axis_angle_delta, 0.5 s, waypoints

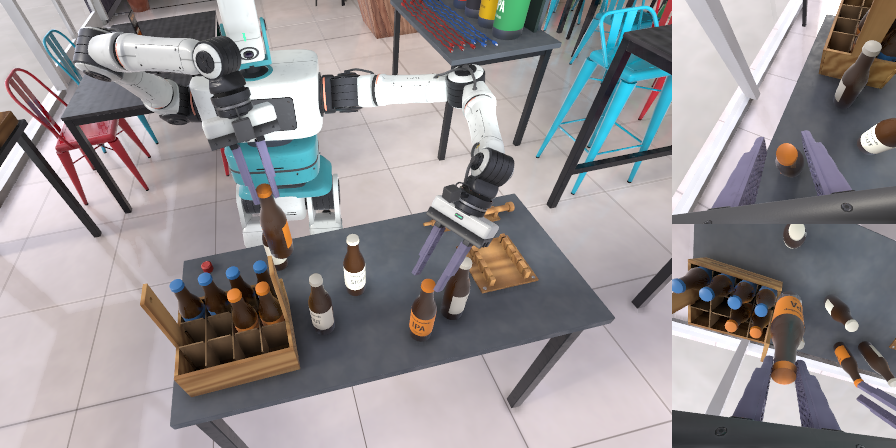R 462 64 430, 29 15 -95, -37 93 3, 29. L 559 393 253, 37 -43 -82, -76 -65 0, 48. Base. Camera 1031 239 936, -68 -5 -73, 1 100 -7

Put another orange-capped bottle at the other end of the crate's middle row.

right position: 3.2 -5.1 3.8; rotation: -0.05 0.11 -0.99 21.0; gripper: 2.0
left position: 0.0 0.0 0.0
base: 0.0 0.0 0.0
